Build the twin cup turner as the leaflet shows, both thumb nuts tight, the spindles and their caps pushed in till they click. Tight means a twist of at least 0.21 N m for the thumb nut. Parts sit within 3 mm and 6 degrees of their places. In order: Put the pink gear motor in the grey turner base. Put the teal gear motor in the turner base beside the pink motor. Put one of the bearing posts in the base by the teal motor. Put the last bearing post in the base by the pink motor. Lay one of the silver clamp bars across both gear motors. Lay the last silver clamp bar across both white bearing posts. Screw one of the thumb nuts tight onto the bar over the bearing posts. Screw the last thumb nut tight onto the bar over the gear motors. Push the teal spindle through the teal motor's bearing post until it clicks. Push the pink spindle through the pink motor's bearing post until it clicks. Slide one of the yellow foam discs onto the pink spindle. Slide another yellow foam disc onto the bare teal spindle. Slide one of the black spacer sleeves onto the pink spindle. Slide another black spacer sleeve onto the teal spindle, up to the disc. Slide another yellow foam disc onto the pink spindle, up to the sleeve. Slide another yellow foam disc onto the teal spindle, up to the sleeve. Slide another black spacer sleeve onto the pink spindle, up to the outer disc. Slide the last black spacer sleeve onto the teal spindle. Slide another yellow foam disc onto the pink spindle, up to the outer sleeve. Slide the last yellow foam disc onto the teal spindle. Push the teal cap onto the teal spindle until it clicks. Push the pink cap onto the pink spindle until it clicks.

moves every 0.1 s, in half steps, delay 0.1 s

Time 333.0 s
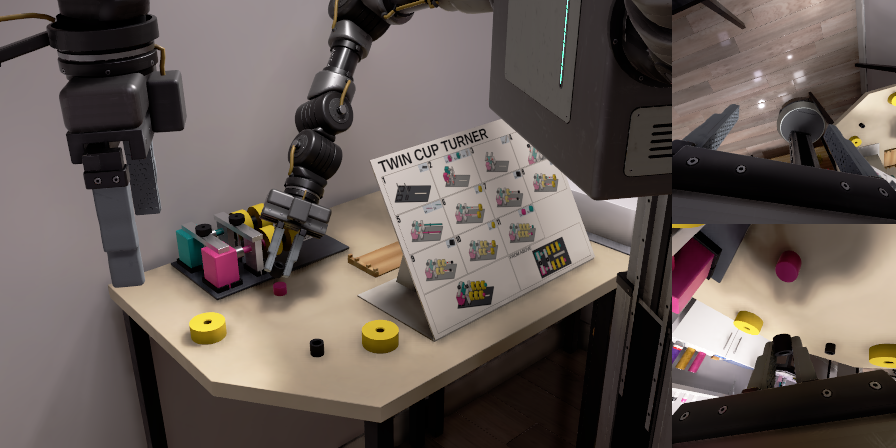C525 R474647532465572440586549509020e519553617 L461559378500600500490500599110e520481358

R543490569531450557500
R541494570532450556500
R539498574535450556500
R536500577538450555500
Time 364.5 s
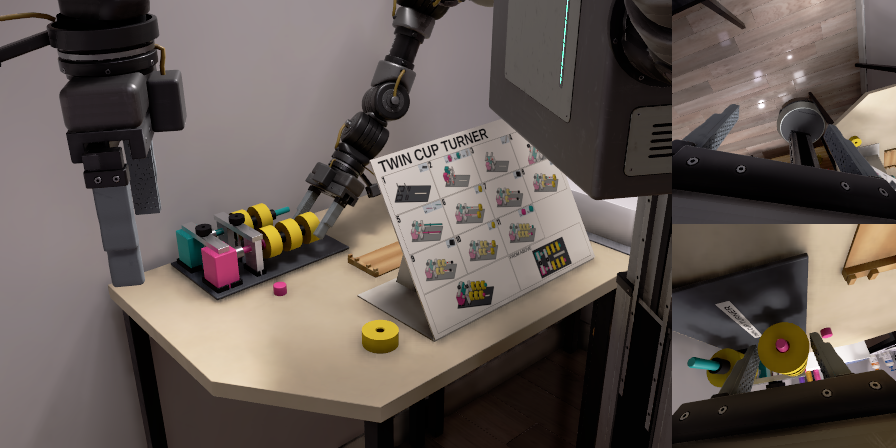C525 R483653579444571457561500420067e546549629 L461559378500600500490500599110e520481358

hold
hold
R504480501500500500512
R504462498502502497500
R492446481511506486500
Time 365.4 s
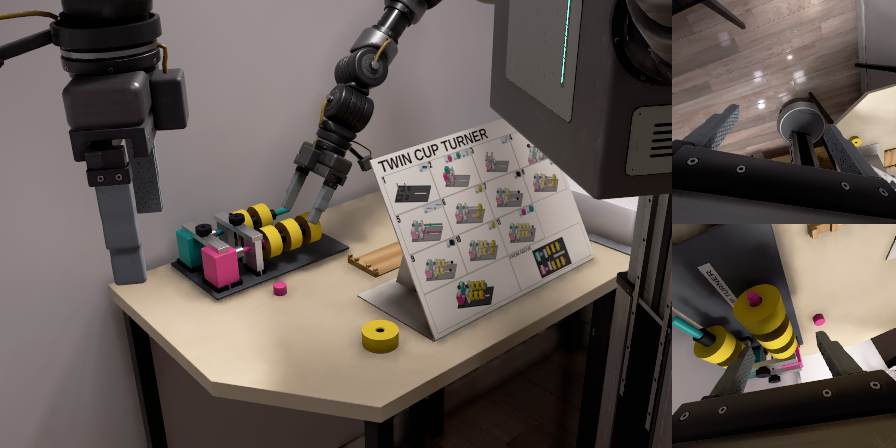C525 R479640567458587473553499415079e540545628 L462559378500600500490500599110e520481358

R486482398527516455500
R498490389527518453500e301530377
R510496381527518450500e299508345
R525502380526518447500e316480323
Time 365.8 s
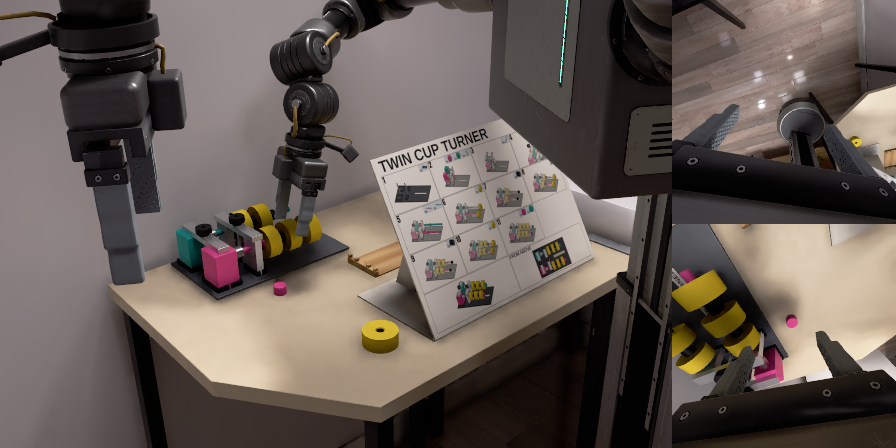C525 R478638546486599491542498410079e505551607 L461559378500600500490500599110e520481358

R538510380526518447500e345464312
R552518385524518447500e378456313
R562524391521518448500e415480324
R573528400518518445500e447520344
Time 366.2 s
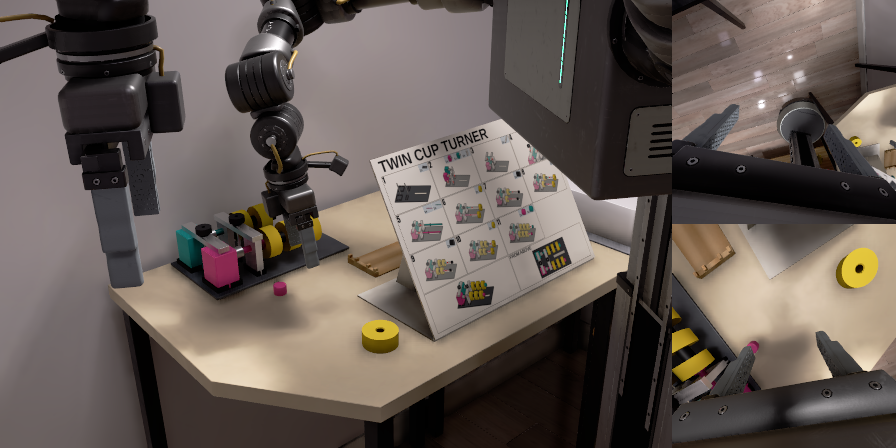C525 R487641523522597507530500405079e480544571 L461559378500600500490500599110e520481358

R587536405516518444500e474552368
R595542417513520444500e489558385
R601544429511518447500e502566403
R588542447507514455500e515568433
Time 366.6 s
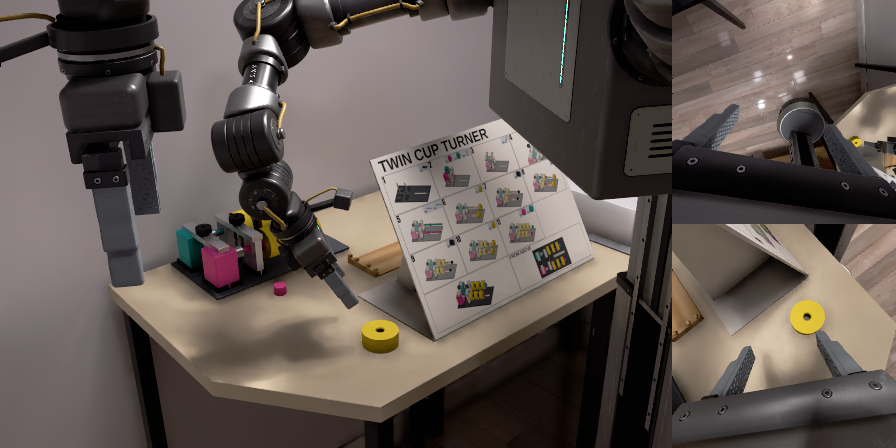C525 R505649506558581510518500402079e476555546 L461559378500600500490500599110e520481358

R567540466505510468500e517564455
R538528484502508481500e513540477
R517512495
hold
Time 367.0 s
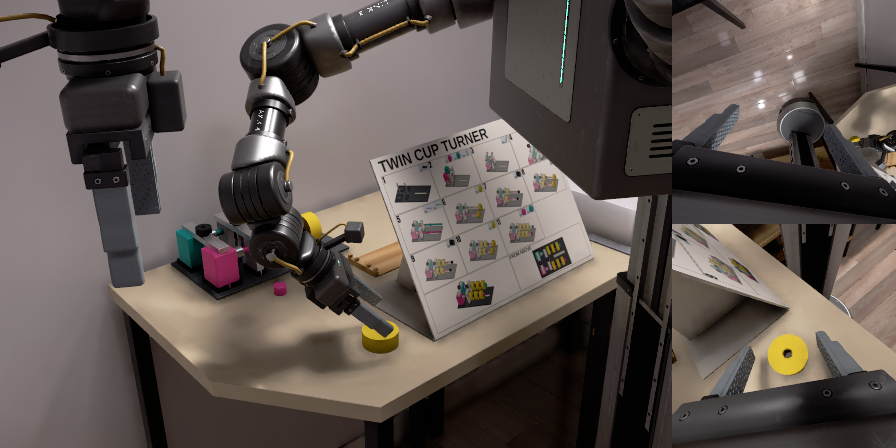C525 R515654501571570509512500401079e479564540 L461559378500600500490500599110e520481358

hold
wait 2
R500502500
R499514502
R499526502
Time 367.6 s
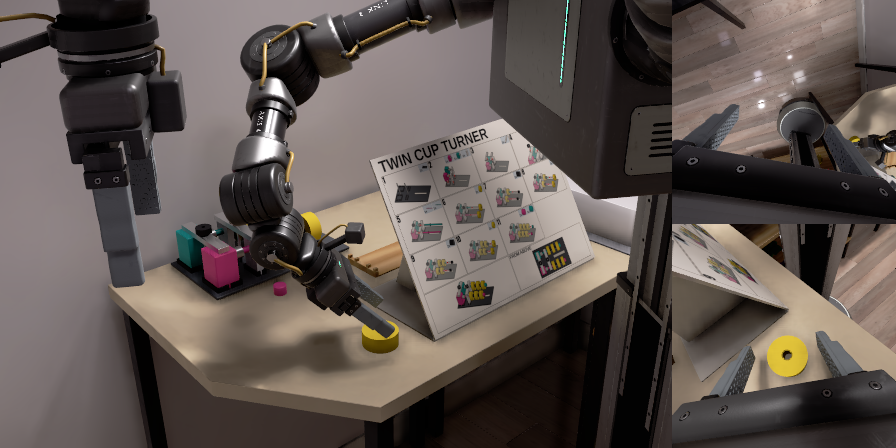C525 R515655501570571508512500401079e479565540 L461559378500600500490500599110e520481358

R500534500
R501534498
R502532501
R500526500
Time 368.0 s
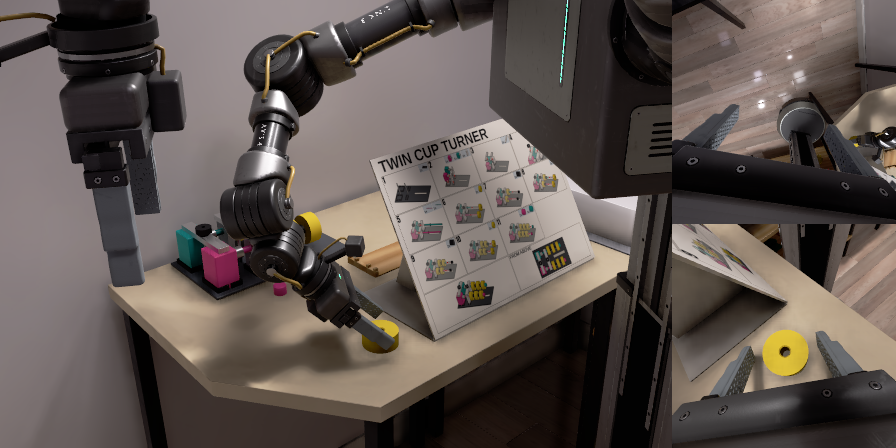C525 R515661501570570508512500401079e481569537 L461559378500600500490500599110e520481358

hold
hold
hold
R500500500500500500468
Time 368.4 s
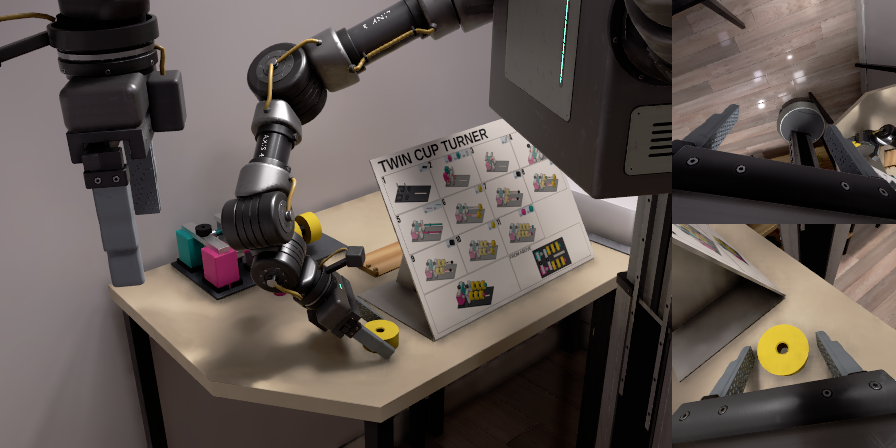C525 R515664501570571508512500401079e481570536 L461559378500600500490500599110e520481358

hold
hold
hold
hold
hold
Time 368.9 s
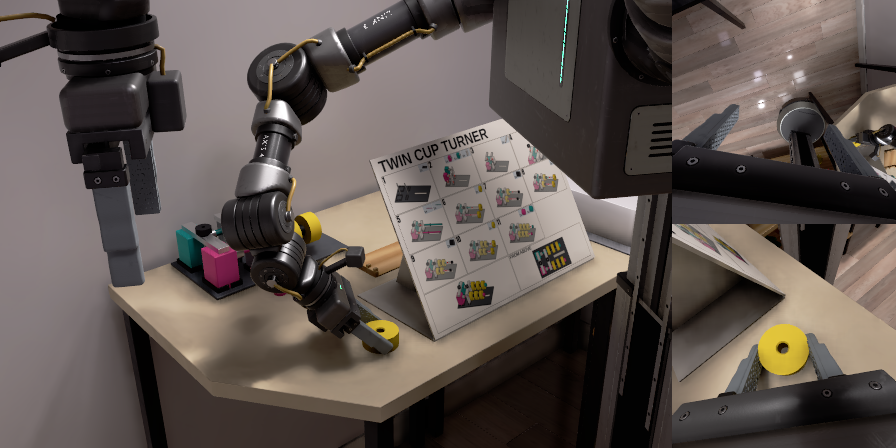C525 R515664501570571508512500401052e482570536 L461559378500600500490500599110e520481358

hold
hold
hold
R496484505496500502496
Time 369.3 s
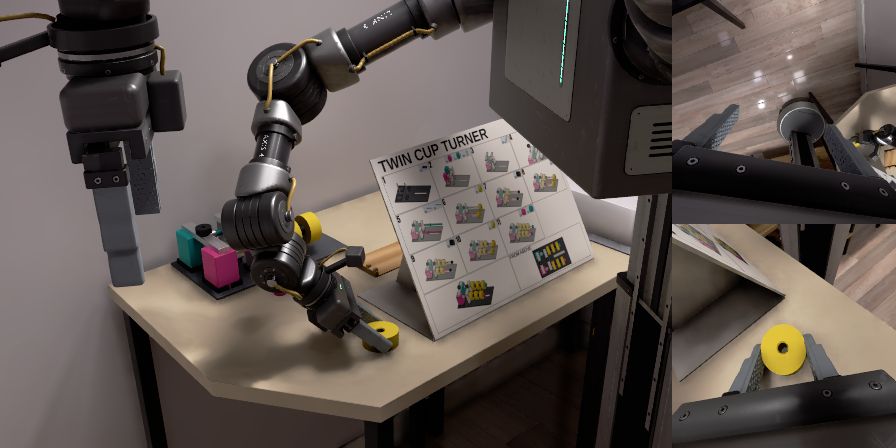C525 R515664501570571508512500401048e481570536 L461559378500600500490500599110e520481358

R487468510488500503500
R463456524467502510500
R445454541445504515500
R435454563433504527496e523442694
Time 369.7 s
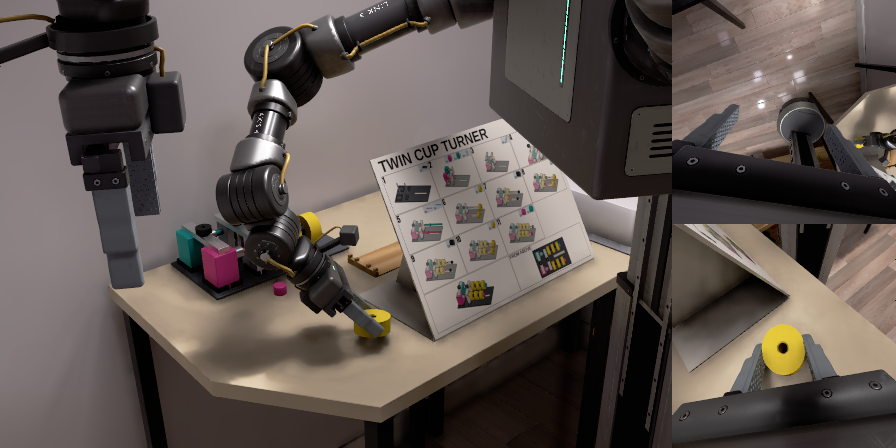C525 R509656505566575493512480403046e480563555 L461560378500600500490500599110e520481358

R437454580430504537500e554440710
R443452595435504548496
R451450604444504555506
R458450615458504561506
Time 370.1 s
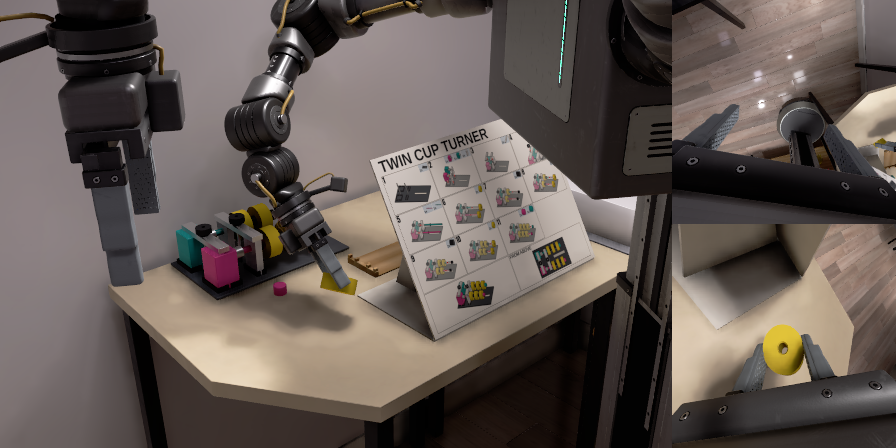C525 R497647523540580456523445420043e495552596 L461559378500600500490500599110e520481358

R466452618469506562506
R471458625480506561506
R476462628489504560500
R480466632497502559506
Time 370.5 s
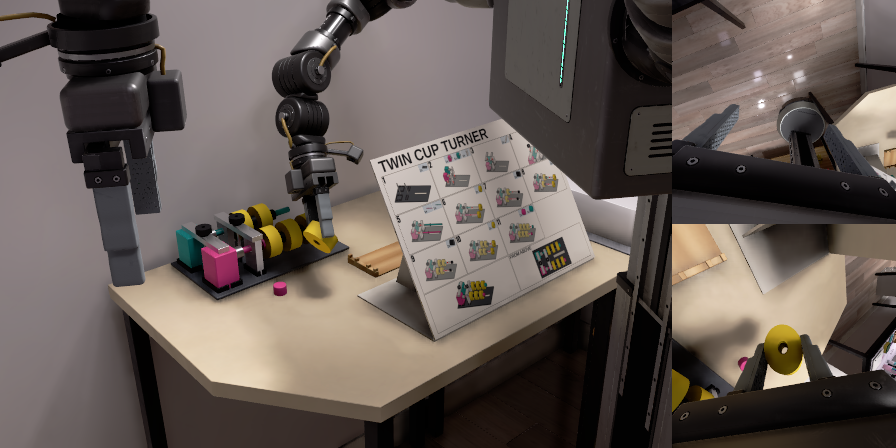C525 R490638548504582442544447428041e525544622 L461559378500600500490500599110e520481358

R482470636503504558500
R485476639510504556506
R487484640515504552500
R487500640517502549506
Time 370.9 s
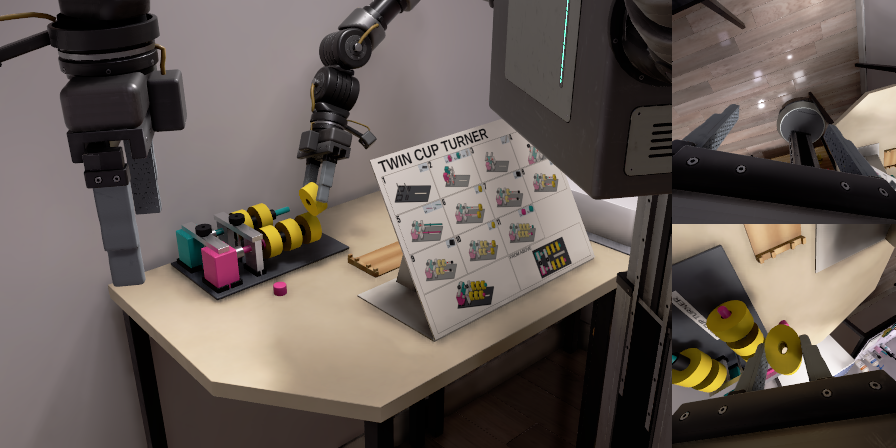C525 R487633576471580447559472424040e552536632 L462559378500600500490500599110e520481358

R485516636520502546500
R478540628524504544506
R472562610526504541500
R465580577527504537500
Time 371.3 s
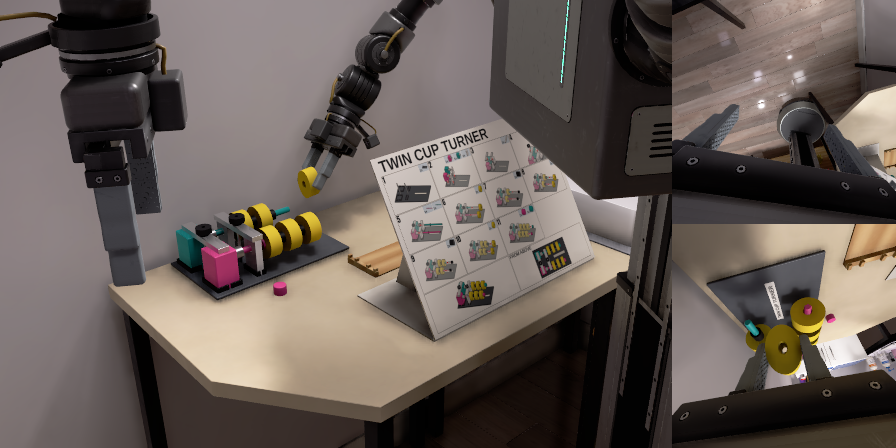C525 R483639601446574460562502422039e557536632 L462559378500600500490500599110e520481358

R463588544524504531506
R467566513515502520500
R478536496
R487514490
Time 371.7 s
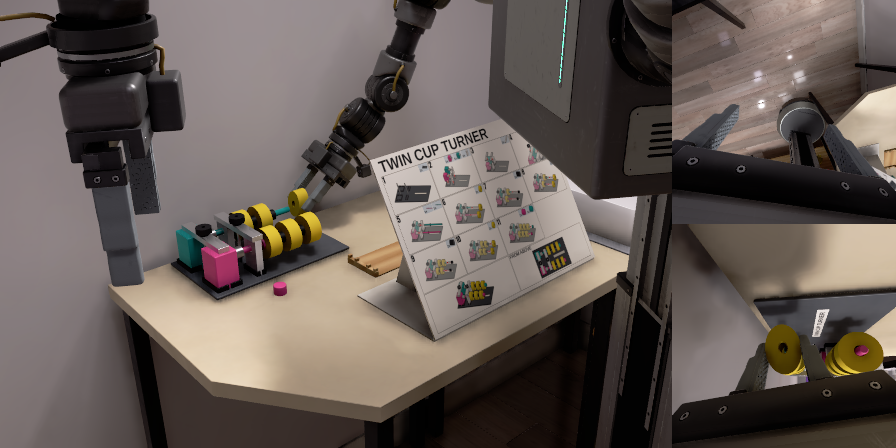C525 R477652607435570469560520422038e546545630 L461559378500600500490500599110e520481358

R498504493500502500506
hold
hold
hold
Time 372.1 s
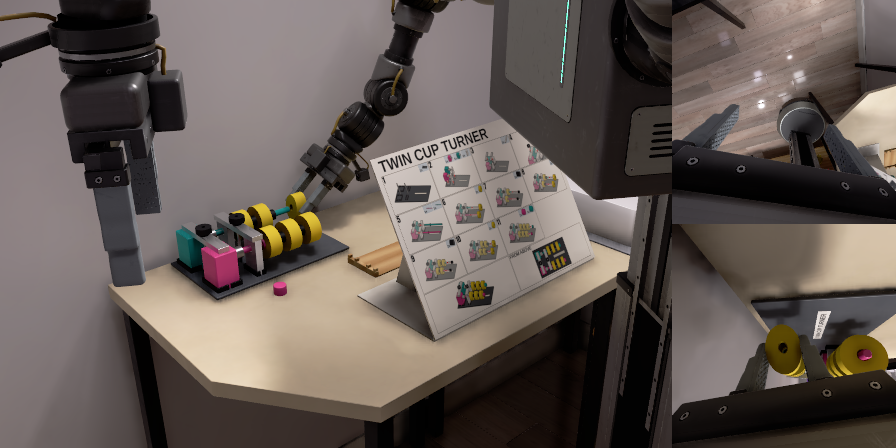C525 R477653607435569469559521422038e546546629 L462559378500600500490500599110e520481358

hold
R498500499
R498500499
R498500499
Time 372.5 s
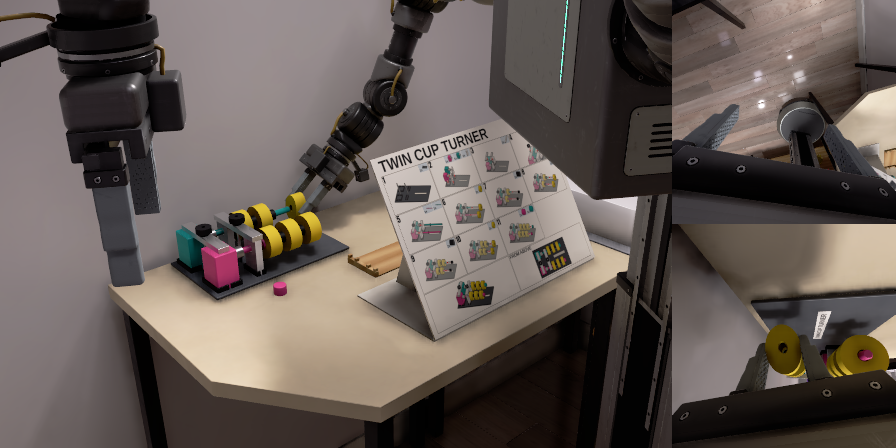C525 R476653606435570469559520422038e546546629 L461559378500600500490500599110e520481358

hold
hold
R495500496
R493500492
R490500490
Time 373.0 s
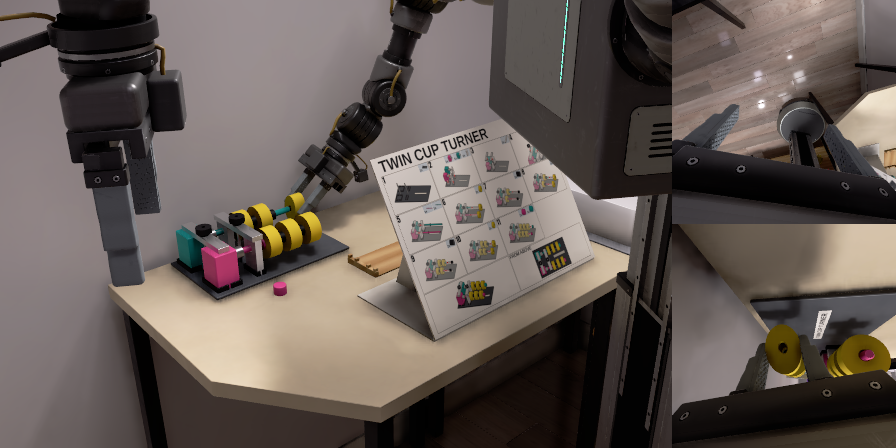C525 R475653606435569469559520422038e545546629 L461559378500600500490500599110e520481358

R492500491
R489498491
R486498489
R483498486499498502500 L500500497
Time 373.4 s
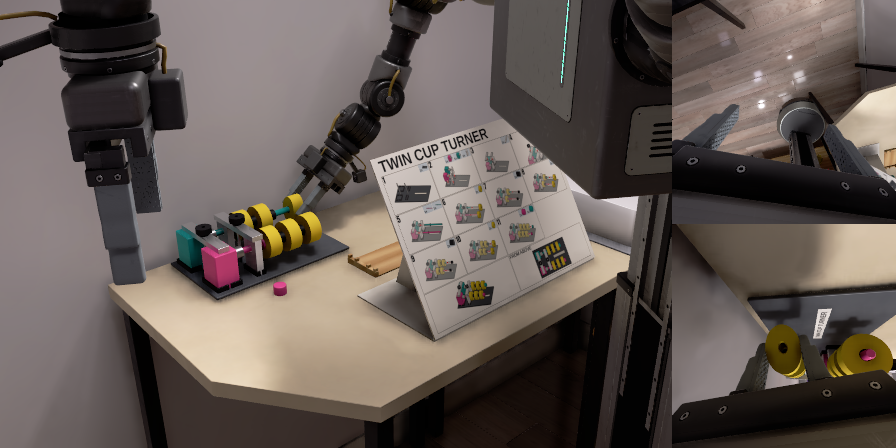C525 R475653605435570470559520422039e545546629 L462559379500600500490500599110e519481358

R481498485
R481498485499498502506
R481498485498498503506
R483500486498498503506
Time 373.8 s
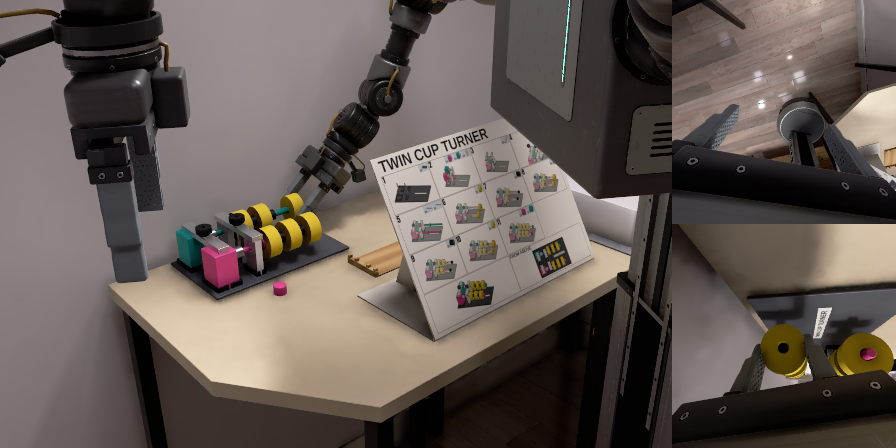C525 R473653604435570469560520422049e544547629 L462559378500600500490500599110e520481358

R494502495502500501506
R502500501502502501506
R505500504500502500506 L503498502
R505500504
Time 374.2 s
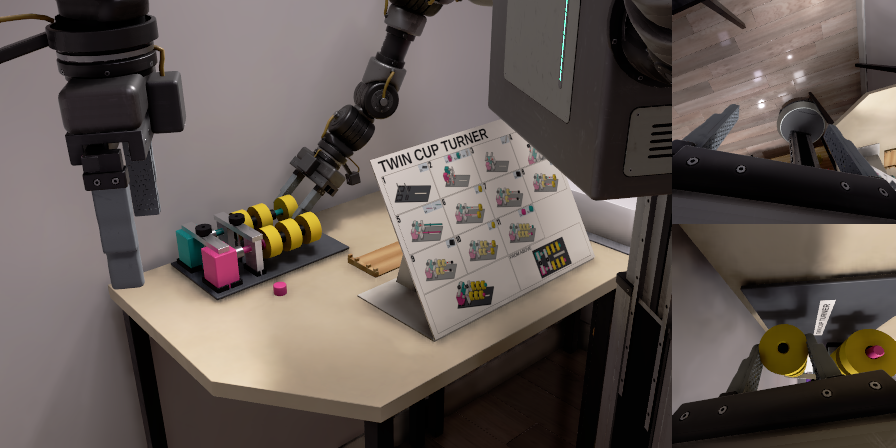C525 R472653603435569469559521422053e543547628 L462559378500600500489500599110e520481357

R502500501500500500506
hold
hold
hold
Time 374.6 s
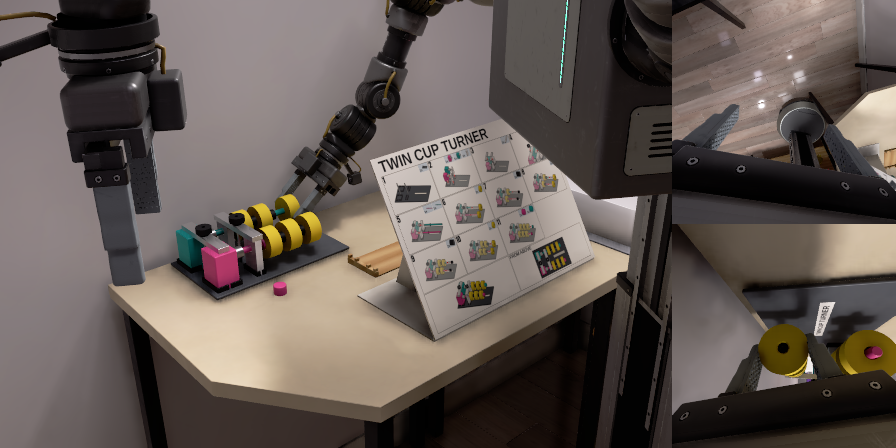C525 R472653603435569469559521422054e543547628 L461559378500600500490500599110e520481358

hold
hold
R502500501500500500506
hold
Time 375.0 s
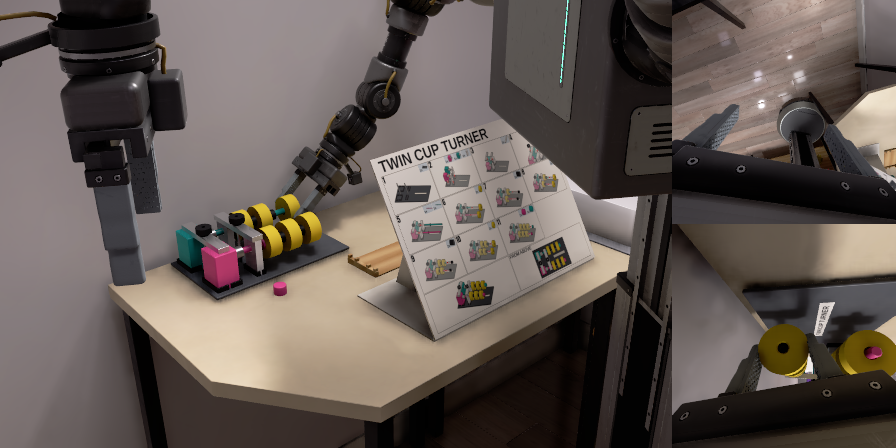C525 R473653603435569469559521422054e543547628 L462559378500600500490500599110e520481358

hold
hold
L500500500
hold
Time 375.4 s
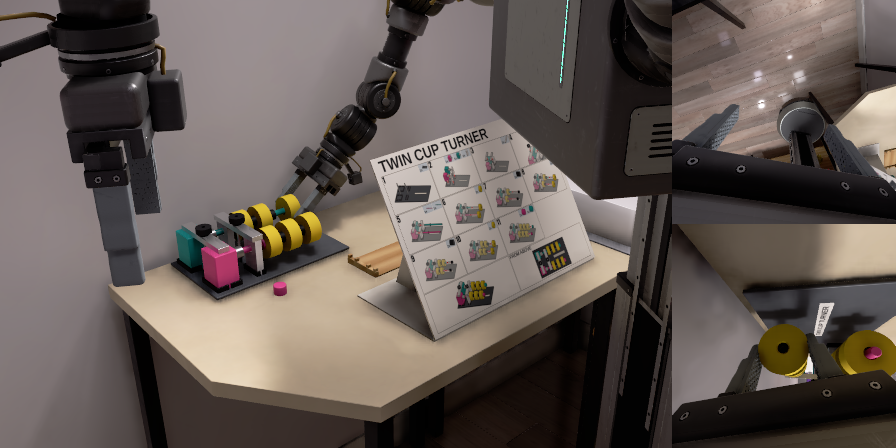C525 R473653603435569469559521422054e544547629 L462559378500600500490500599110e520481358

hold
R487498490
R476498481
R473500479
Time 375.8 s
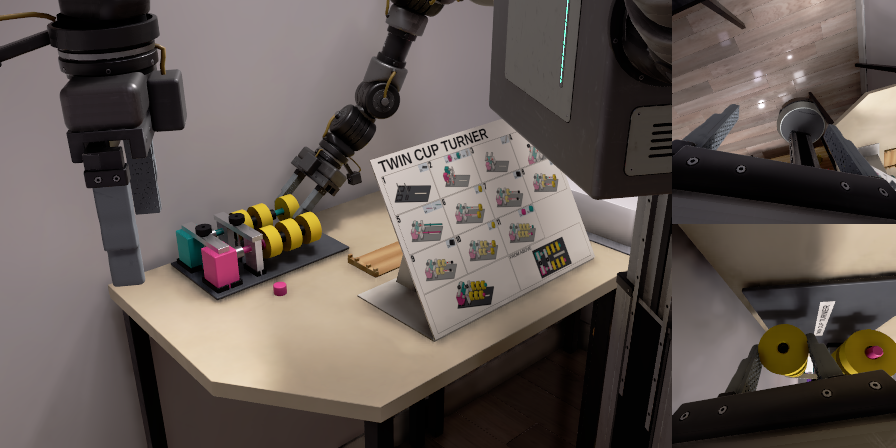C525 R471653602435569469559521422054e542548628 L462559378500600500490500599110e520481358

R481500485
R491500493
R495498496
hold
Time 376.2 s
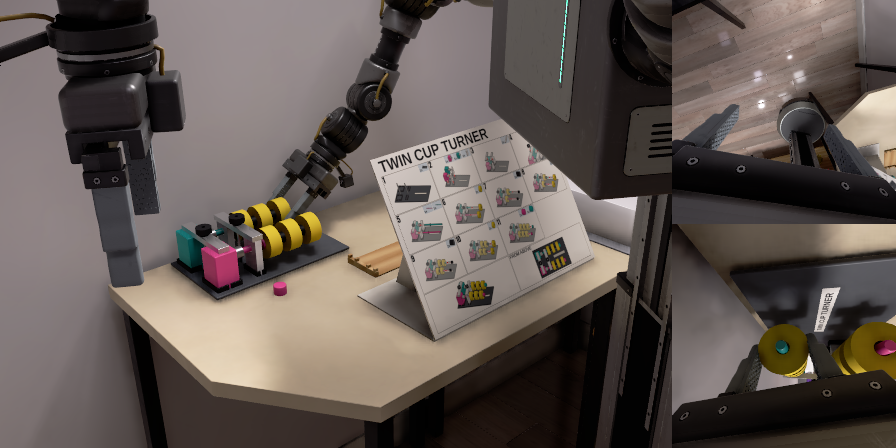C525 R468653600435569469559521422054e541548628 L461559378500600500490500599110e520481358

hold
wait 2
R500500500500500500513
hold
hold
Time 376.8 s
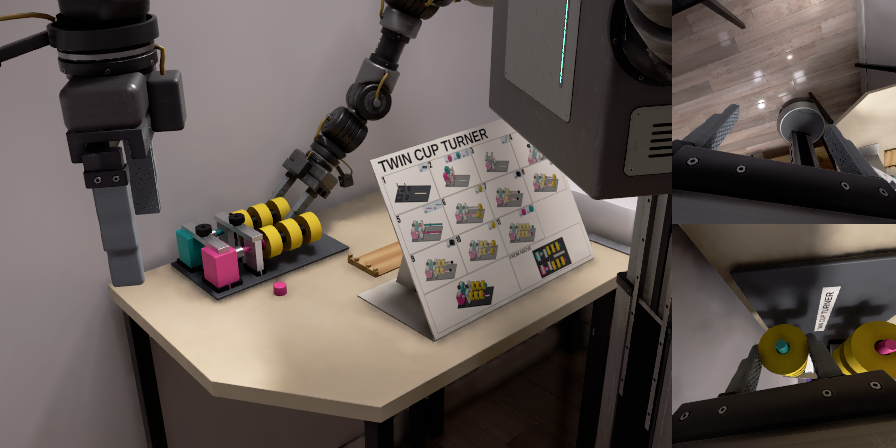C525 R468653600435569469559521422055e541548628 L461559378500600500490500599110e520481358

hold
hold
hold
R508484499
R522468502502502497500
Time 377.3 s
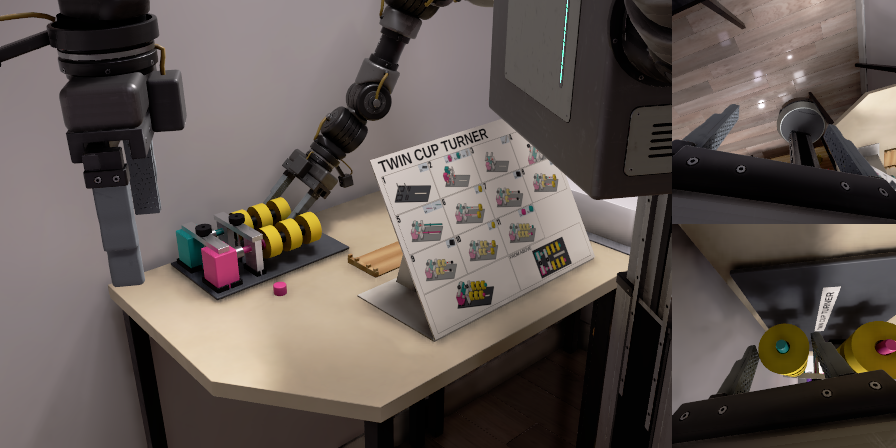C525 R468652600435569469559521422067e542548628 L461559378500600500490500599110e520481358

R551464507512510484500
R579476509521518470500
R607492510527526455500
R621506511530532445500
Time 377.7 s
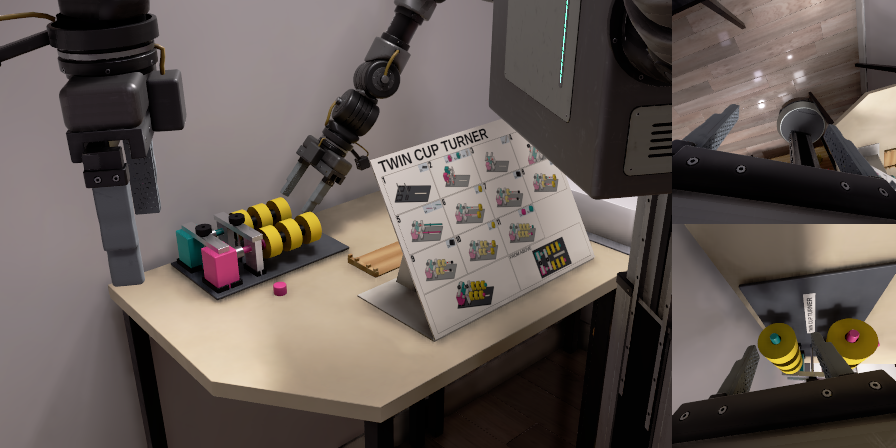C525 R482647601446583485554520418067e552539631 L462559378500600500490500599110e520481358

R629514510528536438500
R629516510524536437500
R628516509519538436500
R629516507517538437500
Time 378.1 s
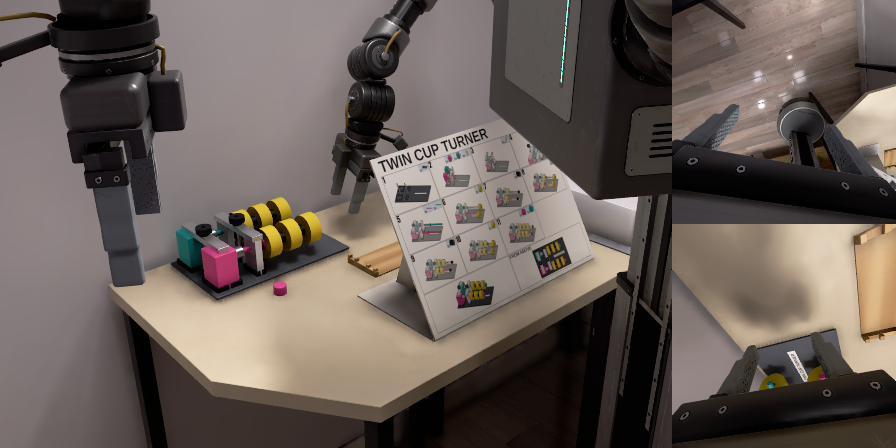C525 R508650603484598509540515409067e550538631 L461559378500600500490500599110e520481358

R629514504513540434500e426526480
R630512500509542433500
R625508499503544434500
R628510496499544433500
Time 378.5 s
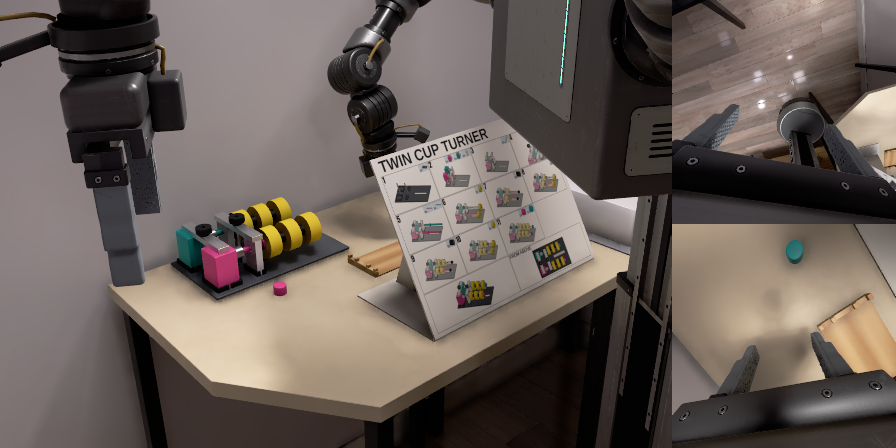C525 R534652603530595512518507402067e539543628 L461559378500600500490500599110e520481358

R623510492495544435500
R614512490491542440500
R587516492492534455500
R558518494493524469500
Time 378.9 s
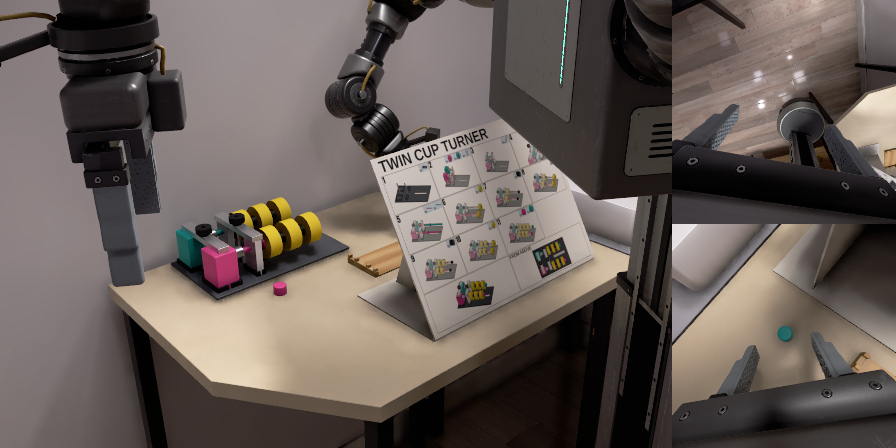C525 R556655602565576495491501400067e534550625 L461559378500600500490500599110e520481358

R528512497497512485500
hold
R501500498
hold
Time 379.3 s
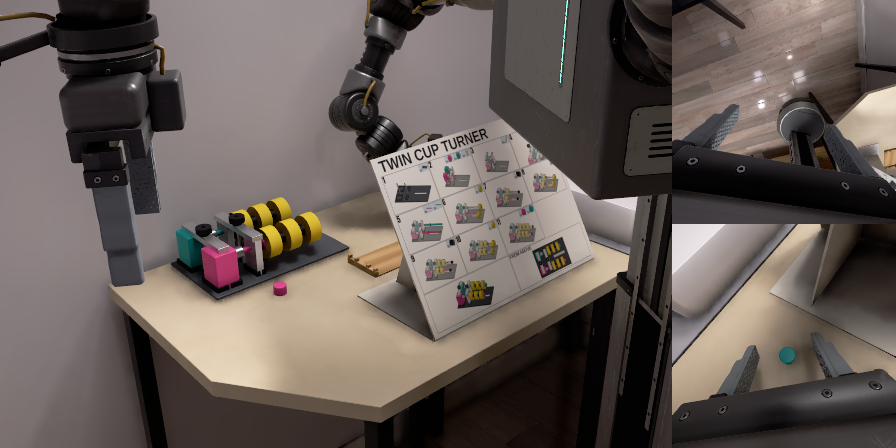C525 R559656601570571490486500401067e533552624 L461559378500600500490500599110e520481358

hold
R500512500500500500478
R500522500
R500528503
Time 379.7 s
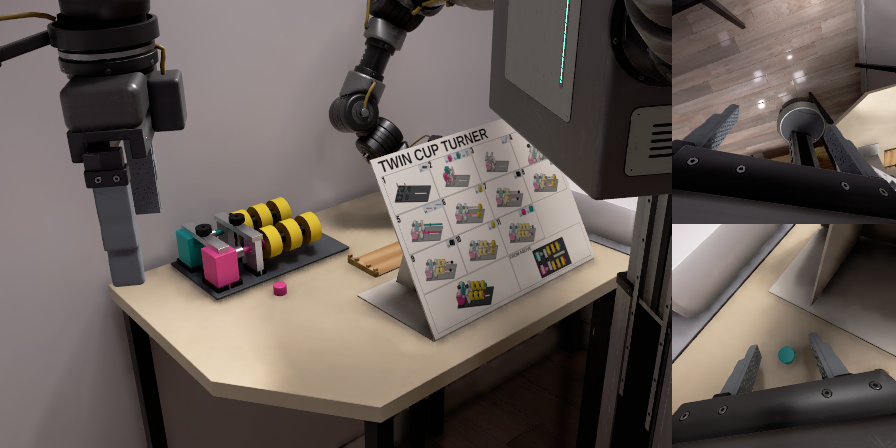C525 R559659601570571490486500401048e532554623 L462559378500600500490500599110e520481358

R500526503
R500524500e486516489
R500520500e483510489
Re488506493
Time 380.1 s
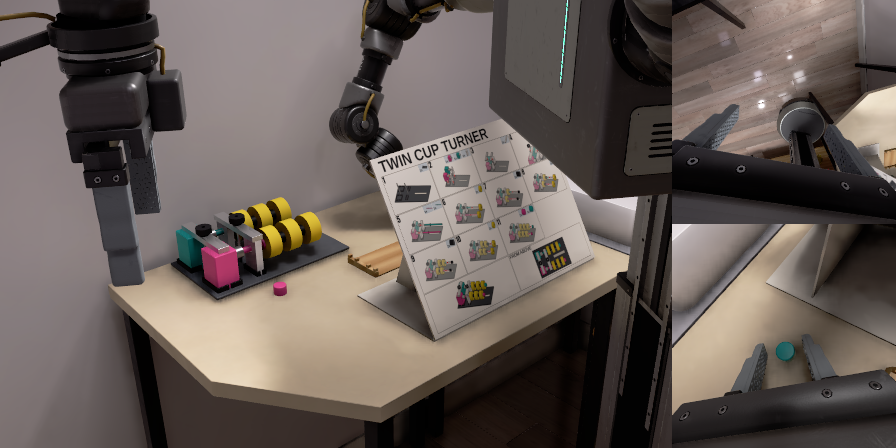C525 R559664602570571490486500401045e529557621 L461559378500600500490500599110e520481358

R500504500
hold
hold
R500498500500500500460
R500498500500500500460
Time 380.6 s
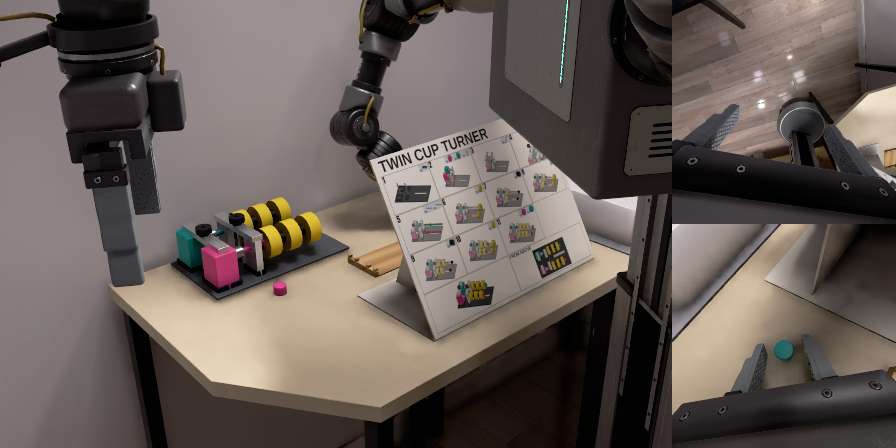C525 R559664602570571490486500401045e529557621 L461559378500600500490500599110e520481358

R500500500500500500460
R500500500500500500471
hold
hold
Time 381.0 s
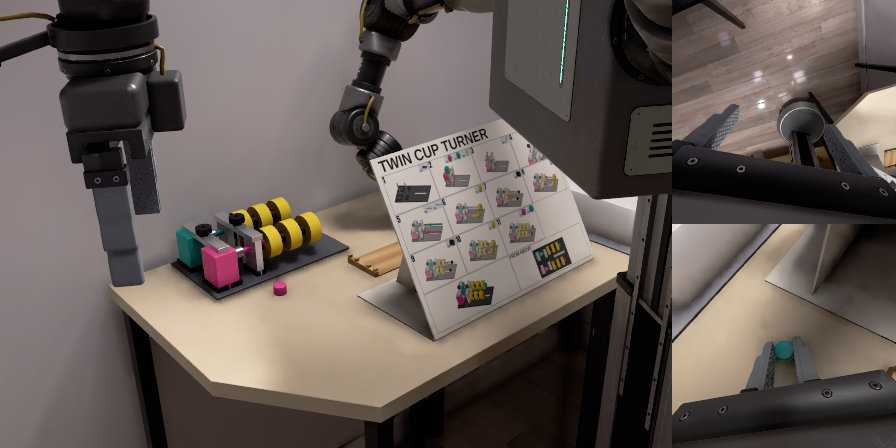C525 R559664602570571490486500401022e529557621 L461559378500600500490500599110e520481358

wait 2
R494486501500498503500
R485472503501492508500
R457470509506480525500
R428476514509468540500
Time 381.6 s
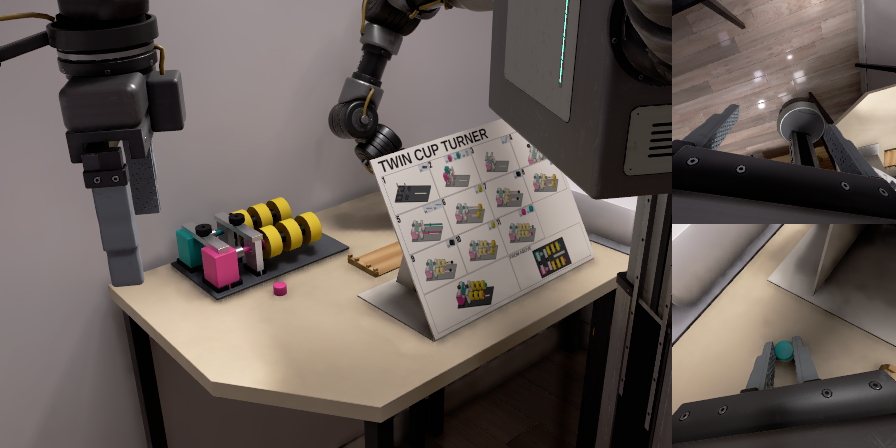C525 R555660603565576495492501400022e531552623 L461559378500600500490500599110e520481358

R402484518508460555500
R388490519507456562500
R384494518504456566500
R381494516498456567500
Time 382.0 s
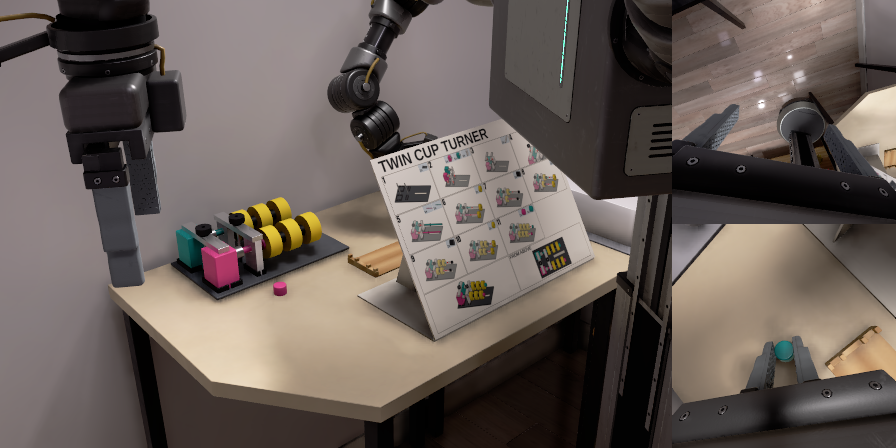C525 R534657606528595513520508402022e539545628 L461559378500600500490500599110e520481358

R380494513493458568500
R377490511490458568500
R376488509484460569500
R377486508480460568500
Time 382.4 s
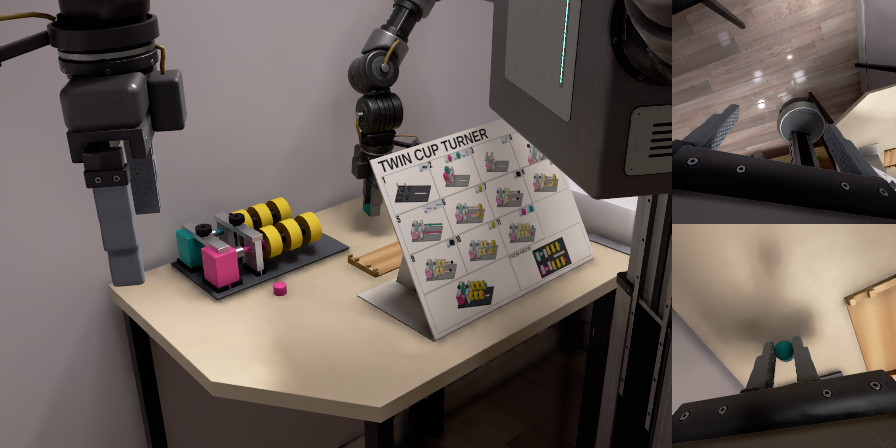C525 R513656608486598510539515409022e549540631 L462559378500600500490500599110e520481358

R375484507474460569500
R378482503469462565500
R386486497467466558500
R405492492471472546500
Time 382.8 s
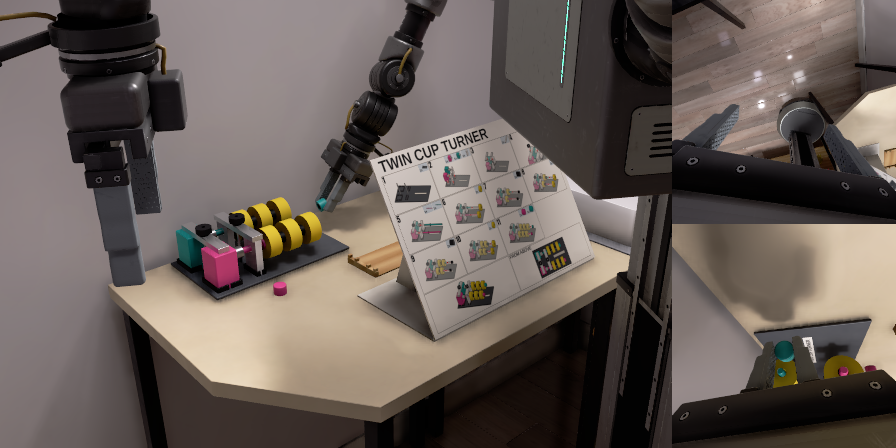C525 R486653609442579480555520419022e552541631 L462559378500600500490500599110e520481358

R436498488482482529500
R464504487492492514500
R487504490
hold
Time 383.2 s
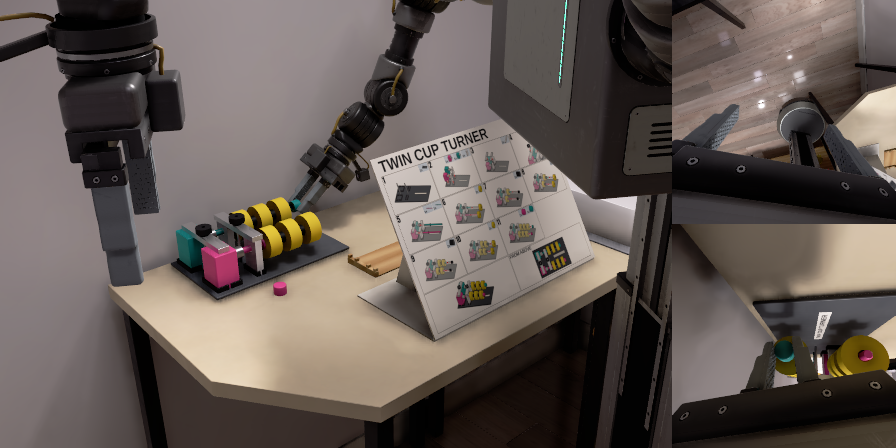C525 R476653607434569469559521422022e546547629 L461559378500600500490500599110e520481358

hold
hold
hold
hold
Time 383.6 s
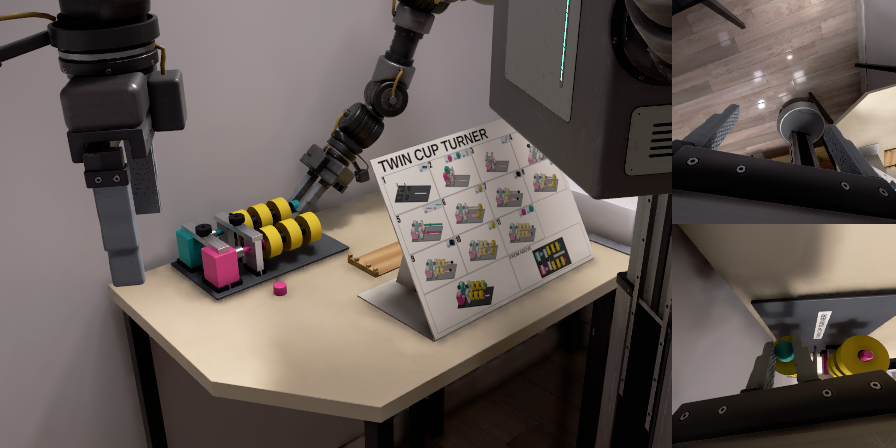C525 R476653607434569469559521422022e546547629 L461559378500600500490500599110e520481358

R497500495500498500500
R490500490
R486500489
R486500492
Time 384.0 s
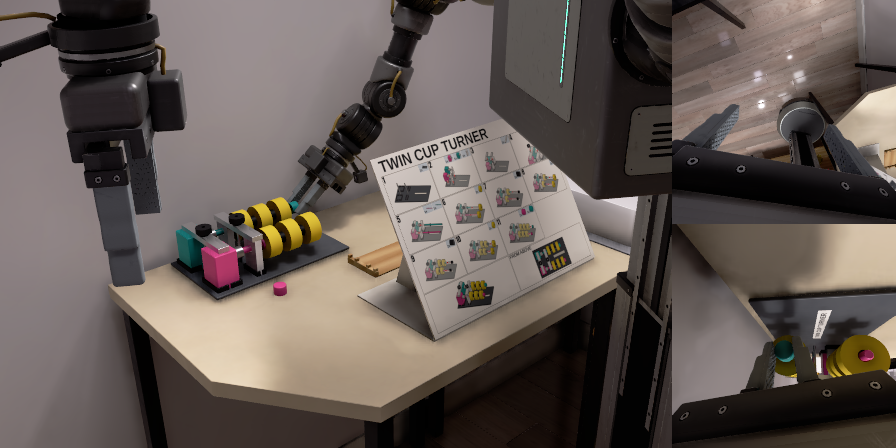C525 R475653605435569469559521422022e545547629 L462559378500600500490500599110e520481358

R485500490
R483502486499500502500
R481504485
R481506485498498503500
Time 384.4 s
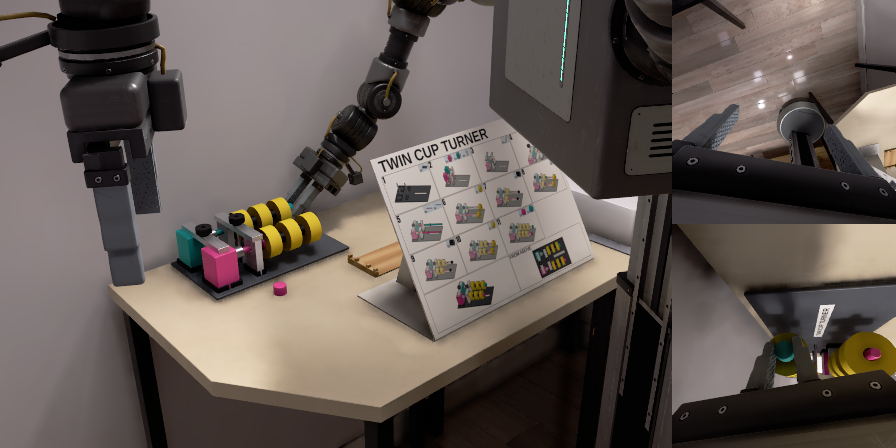C525 R473653604434569469559521422022e544548629 L462559378500600500490500599110e519481358

R478506486 L498502499
R483506486
R489502491498500499500 L495504496
R497500498500500497500
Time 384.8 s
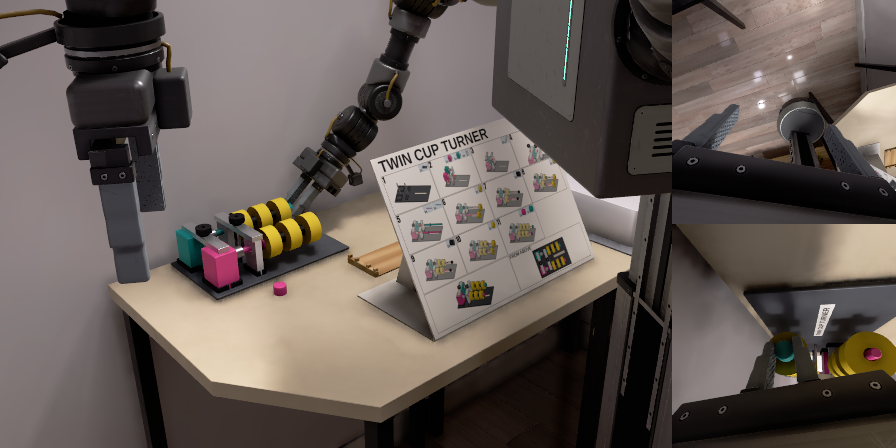C525 R473653604434568469559521422022e544548628 L462559378500600500490500599110e520481357

R501500498501500498500
R504498501501500498500
R504498501501500498500 L497498500
R505498504
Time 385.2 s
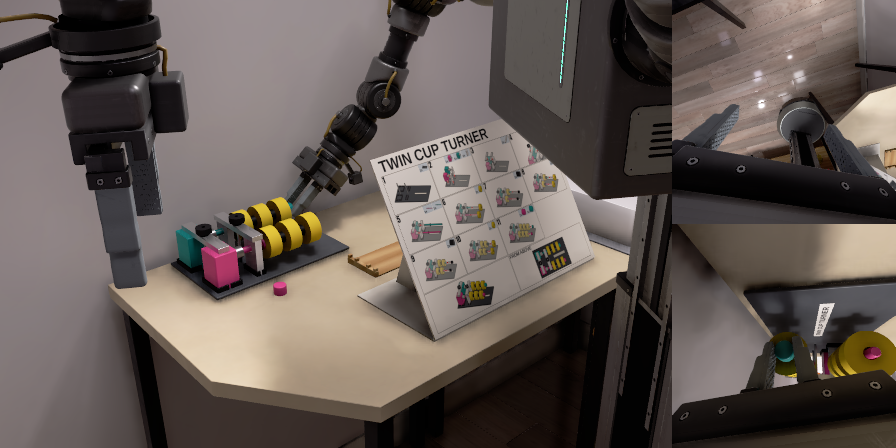C525 R473653604435569469559521422022e544547629 L462559378500600500489500599110e520481357

L499500502
R504500501
R505500504 L502500501
R505500504500500500511
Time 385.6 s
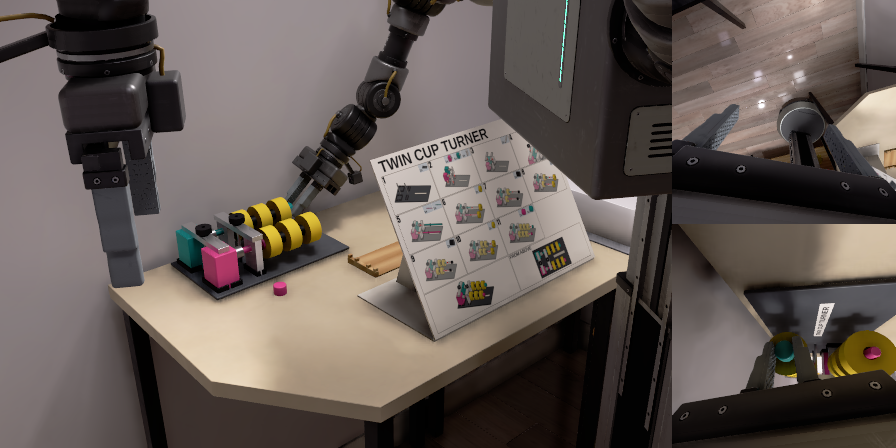C525 R473653604435569469559521422022e544547629 L461559378500600500489500599110e520481358

hold
R504498501
hold
hold
